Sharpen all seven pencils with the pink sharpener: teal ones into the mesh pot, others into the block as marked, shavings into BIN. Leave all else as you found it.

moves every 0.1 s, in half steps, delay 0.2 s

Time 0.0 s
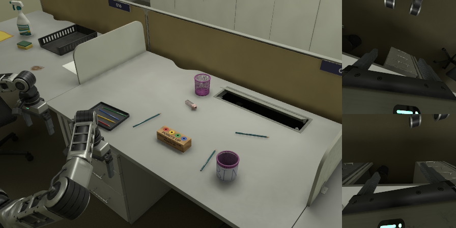C536 R425712463500600500413500549110e427662391 L360706516500600500413500549110e290664524

hold
R500496500 L500496500
R500486500e500486500 L500486500e500486500
R500472500e500472500 L500472500e500472500
R500462500e500462500 L500462500e500462500
R500452500e498458501 L500452500e502458499
R500452500e498456501 L500452500e500456497
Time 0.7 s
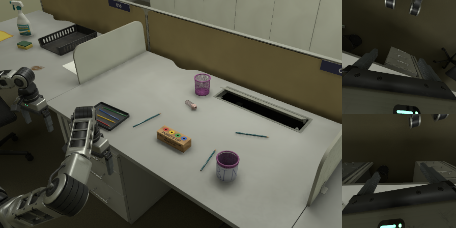C536 R425707463500600500413500549110e427659391 L360702516500600500413500549110e290661524

R500456500e498458501 L500456500e502458499
R500460500e500460500 L500460500e500460500
R500460500e500460500 L500460500e500460500
R500460500e500460500 L500460500e500460500
R500462500e500460500 L500460500e500460500
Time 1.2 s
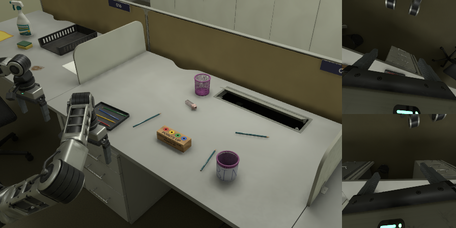C536 R425695463500600500413500549110e426648392 L360689516500600500413500549110e290649523

R500462500e500462500 L500462500e500462500
R500464500e500464500 L500464500e500464500
R500466500e502464499 L500466500e500464500
R500464500e500462500 L500464500e500462500
R500464500e500462500 L500464500e500462500
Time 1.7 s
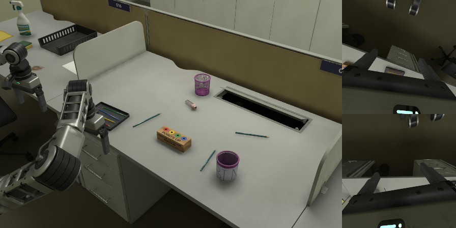C536 R425684463500600500413500549110e426637391 L360678516500600500413500549110e290638523

R500468500e503464500 L500468500e500464503
R500480500e504470499 L500480500e498470504
R500492500
L500500500
hold
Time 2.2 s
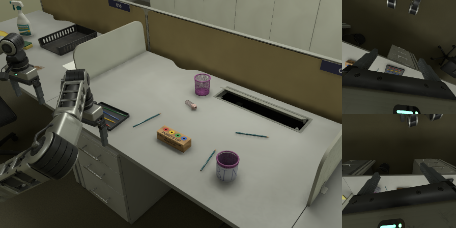C536 R425676463500600500413500549110e427627391 L360671516500600500413500549110e290628524

hold
hold
R511502488506498498500 L494502509498512494500
R520508473514496495500 L486508522494528485500
R526516467525490490500 L474514540494546470500
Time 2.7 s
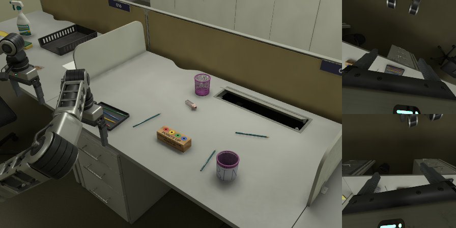C536 R425676463500600501413500549110e427627391 L360671516501600500414501550110e290628524

R529524468534486486500 L463520555497560458500
R517524486537484484500 L457524567509562450500
R506520508539484482500 L455526575521556446500
R494510529542484480500e521652517 L453524582535544449500e370572499
R482498544547484479500 L451522583548532457500e379556480
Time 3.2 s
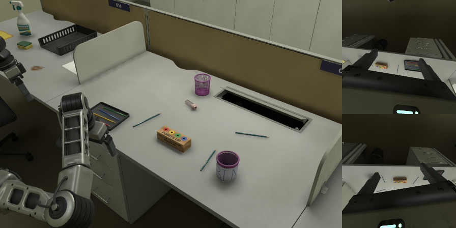C536 R431681457509595530408497538110e434655376 L351676530535594494452523585110e267643533

R480492538539490482500 L459516563545520471500
R487492524522494489500 L476510536531508485500
L491504519515502497500
R500498503502500499500 L497502507
hold
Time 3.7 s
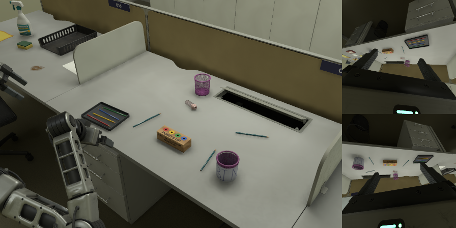C536 R428681465517579559404500528110e436684380 L341681547560579513477501597110e240657530

L500500500500500500500
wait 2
B500500499
B501500494
B502500484
B503500472
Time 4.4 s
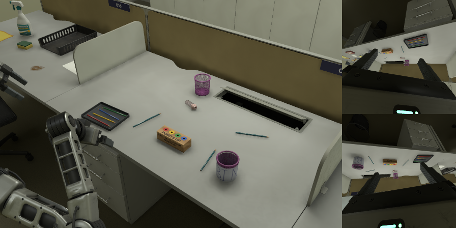C536 R428681465518578560404500528110e436683380 L341681547560579514478500597110e239657530

R500502497 L502500499 B504500461
B505500452
R502500499 L502500499 B506500444
B507499437
L502500499 B508499431
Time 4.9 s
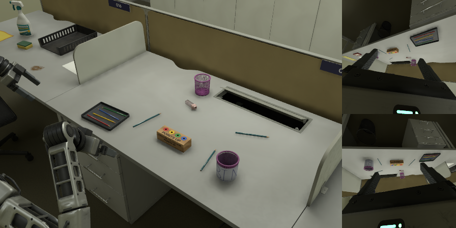C536 R432681453525578557408500539110e431684367 L356681544561579507489500599110e253657540

R500500497 B508499427
B508500425
B508500424
B508500424
B508499426
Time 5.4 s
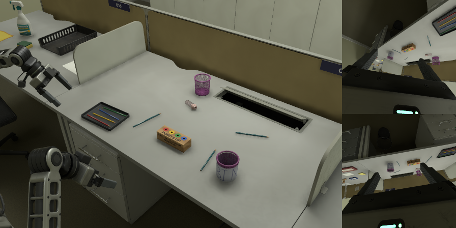C536 R438681423539578549422500562110e413685342 L389681532561579490516500599110e289657555

B508499430
B508499436
B507500442
R501500502 B505500450
B504500460
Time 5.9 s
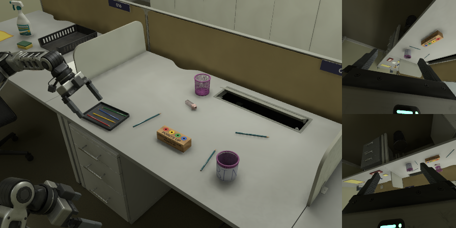C536 R435681393551578536442500581110e389685322 L419681511555579474543500590110e328657561

L498498501 B503500470
L500500503 B502500480
R500500503 B501500491
B504500498
L500500503 B510500498
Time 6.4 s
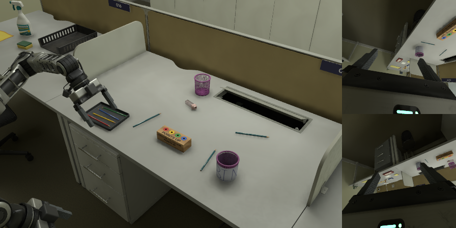C536 R431681378555578528454500589110e375684314 L431681497551579466555500583110e348657560

B519500496
B528500493
B536500491
B543499489
B549499488
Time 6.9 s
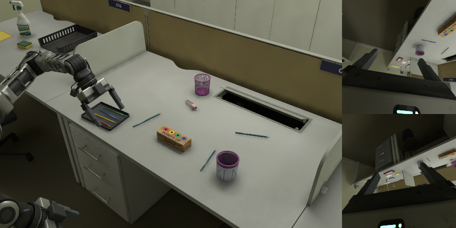C536 R437681379556578527456500590110e380684315 L439681498551579465557500583110e358657561

B554499486
B559499485
B563499484
B566499484
B568499483
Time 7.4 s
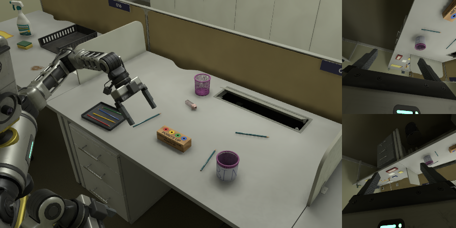C536 R462681379557578524460500592110e402684318 L469681498549579463561500580110e391657565

B568499483
B567499483
B566499484
B564499484
B560499485
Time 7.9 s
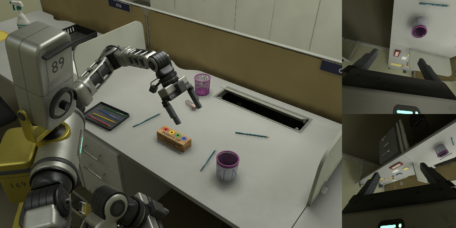C536 R495681378559578521466500594110e431684321 L510681496546579460566500575110e437657568

B555500486
B549500488
B543499489
B536499491
B528500493
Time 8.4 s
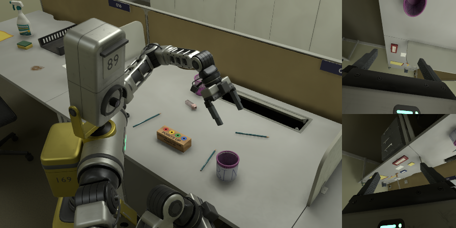C536 R523681376560578517472500596110e456684322 L545681493544579457570500572110e476657569

B520500495
R498498501 B511500497
hold
L497498500
hold
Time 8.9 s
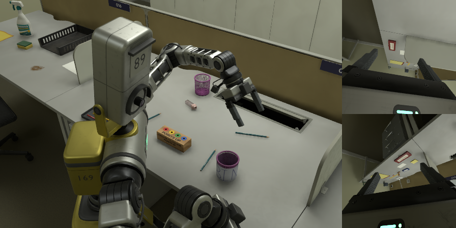C536 R536681374560578516474500597110e467684322 L561681490543579456572500570110e493657568

hold
R501504512512504504500 L496508515
R502508528529510506500 L490518534503500500500
R506512550554518514500 L480532563
R508516567574524521460 L473544587504500502500
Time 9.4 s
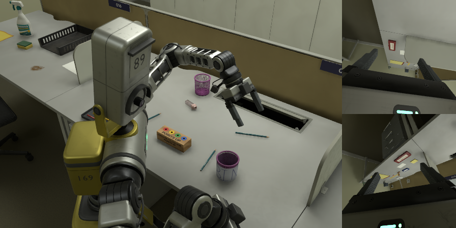C536 R535681375559578518475496597110e467684322 L560681491543579456572500570110e492658569

R509516579582526530460 L471550601507500503500
R509518582585526538460 L469552605510500503460
R508516580586524542468 L467554606511500505460
R508514580585520545500 L467554606509500506460
R509514579583516549500 L470552607510500508469
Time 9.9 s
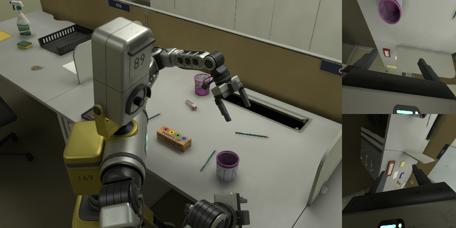C536 R537685393550566556505434575065e469696326 L553693515542582460571497570108e473665578

R508514577580512554500 L468554608512500506500
R508512575576508556500 L467554606512502506500
R507510573574504556500 L467554606513502508500
R508508560562500550500 L467554606514502510500
R505506543546498538500 L468554608514502510500
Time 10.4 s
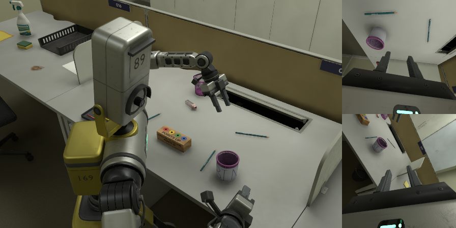C536 R539689415535529589553416507042e470716338 L543708545537587468572495569046e454670580

R502504523527498520500e495518521 L467552609515502511500e482508498
R501502509510500508500e498510511 L465552607514504512500
L467552606514506512500
L465554607515506514500
L465554607515506514500
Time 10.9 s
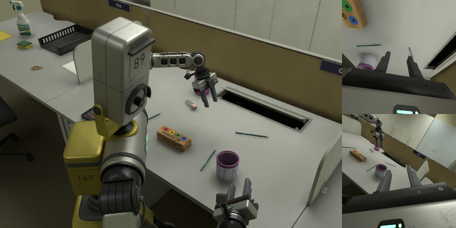C536 R541691425530504595576439479042e469727347 L534723575527594479575494566046e447671580

L467552606515506514500
L465552607513506515500
L466552605513506515500
L471544591512506514500
L477536572511506512500
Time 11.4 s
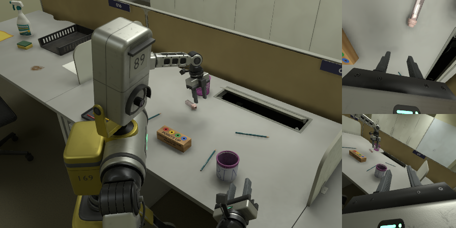C536 R541691425530504595576438479042e469727348 L523738605512599489579497561046e453671580

L488522542507504507500
L495508518
L499502506501500502500
hold
hold
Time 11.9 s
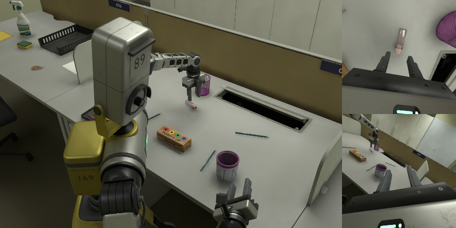C536 R541691425530504595576438479042e469727348 L518746621503600496582500557046e461672580

hold
hold
L503508493500500500494
L504520488
L504538492
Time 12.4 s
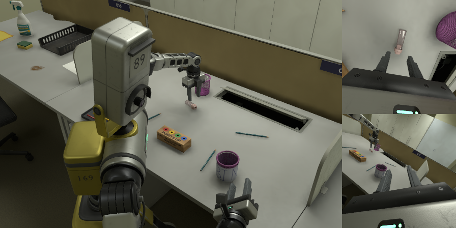C536 R541691425530504595576438479042e469727348 L518746621502600496582500557046e462672580

L500550497
L500552500
L500546500
L500534500
L500522500
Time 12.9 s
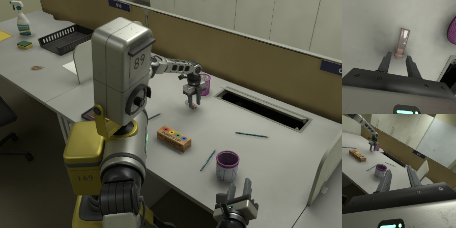C536 R541691425530504595576438479042e469727348 L518758620502600496582501557040e465675579

L500514500
L500510500
hold
hold
hold
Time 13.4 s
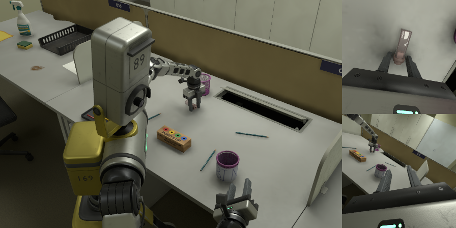C536 R541691425530504595576438479042e469727348 L518762619502600496582500557040e468677579

L500504500
L498502501500500500491
L498500501
L500500500500500500491
hold
L500500500500500500491
hold
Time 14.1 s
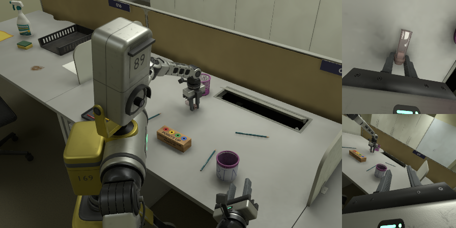C536 R541691425530504595576438479042e469727348 L518762619502600497582500557026e467677579

hold
hold
L500488500
L500472500
L502458496
L502450486498496501500
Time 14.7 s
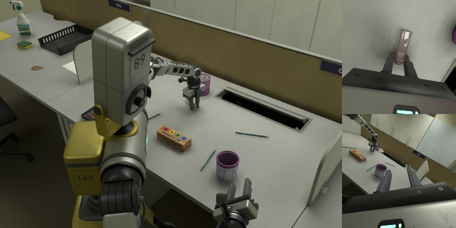C536 R541691425530504595576438479042e469727348 L518760619502600497582500557026e467676579

L510454459495484503500
L515462431495474506500
R500500500 L520466407496466508500
L525466392499460508500
L527464388500458507500
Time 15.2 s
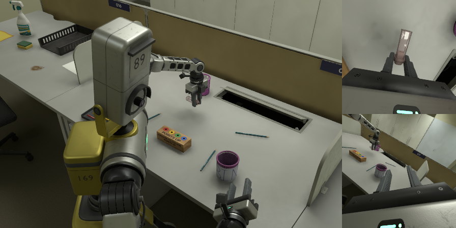C536 R541691425530504595576438479042e469727348 L521748608500600494573504568026e460672580

L527462388499456506500
L527464388501454504500
L528466387503454500500
L531464388502454496500
Re501500502 L531462388503452493500e529492497
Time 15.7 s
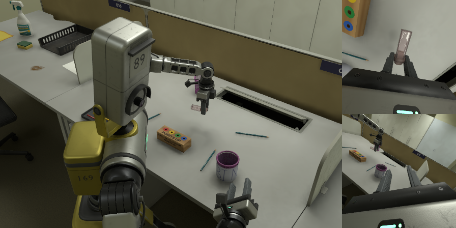C536 R541690426530504595576438479042e469727348 L529738577497600495539505592026e458671580

L529464389501450492500
R500500500 L532464389498448487500
L532466389494446485500
R500500503 L533464387492444481500
R506500515501500502500 L533462387488442479500
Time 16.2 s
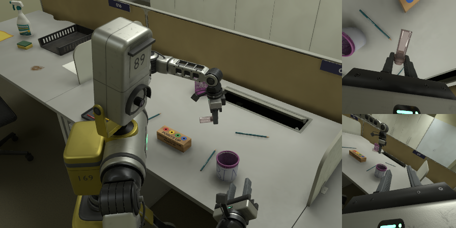C536 R541690426530504595576438479042e469727348 L538728546508600498493503600026e467670579

R514502534503502505500 L534462388482440478500e555482481
R522510565505506507500 L536462387474438477500e555484481
R528516593507506507500 L534460385468438476500e559488473
R524526608506504505500 L533462387462436478500
R518538609 L535462390458438478500
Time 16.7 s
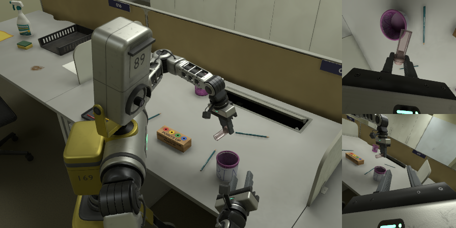C536 R544692437532503595578442476042e473728351 L547717515531595493444524579026e482667575

R512542607502500499500 L529466402457446481500
R507544600502498499500 L524472422462456485500
R507536586500498497500 L514482454475472493500
R509526572500498497500 L505492479488486496500
R516514567e520508559 L504498495
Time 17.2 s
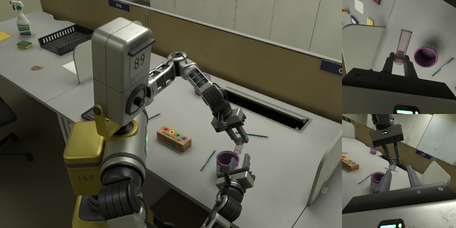C536 R548702465532500595578444474042e483736369 L555708489553583482423556530026e498666566

R520504567 L502500499
R518500553
R513500535
R506500515
R501500504
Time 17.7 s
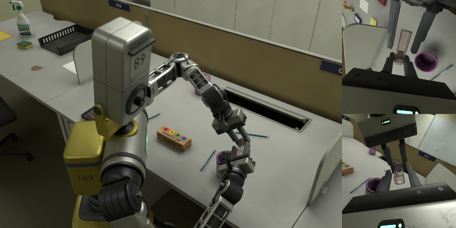C536 R552705482531500595578443474042e488737384 L556707487555582482422558526026e500666564

hold
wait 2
R500500500500500500491
hold
hold
R500500500500500500491
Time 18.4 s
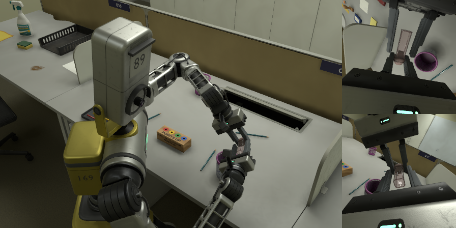C536 R553704484531500595578443474040e489737386 L556707487555582482422558526026e500666564

hold
R500500500500500500491
hold
hold
hold
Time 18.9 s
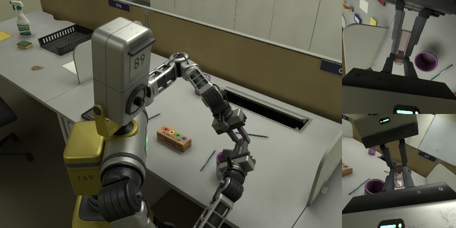C536 R553704484531500595578443474021e489737386 L556707487555582482422557526026e500666564

R500500500500500500491
hold
hold
L500500500500500500520
hold
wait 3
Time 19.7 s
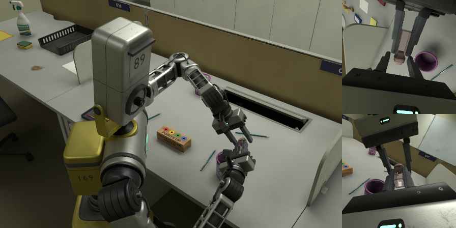C536 R553704484531500595578443474021e489737386 L556707487555582482422558526046e500666564

hold
B500500502
B500500509
B500500519
B500500529
L498500501 B500500538
B500500546
R500500503 L500500503 B500500554
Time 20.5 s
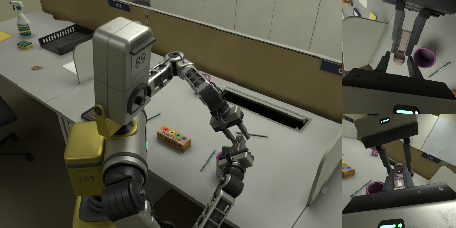C536 R551704490526500597579443479021e493737389 L554707493556582485421558522046e494666567

B500500561
B500500566
L500500500500498500500 B500500571
B500500575
B500500577
